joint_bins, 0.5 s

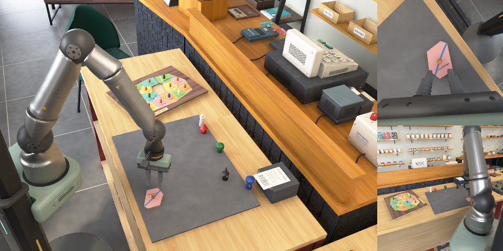R joints 44 26 -18 125 -4 32 -77, 204 -366 74, -17 -6 -98, -32 95 0, 30. Torso joints 505. Base. Camera -535 -923 1134, 66 37 -65, 50 -87 1

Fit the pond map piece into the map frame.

131 129 130 127 130 128 125 70 128 128 128 128
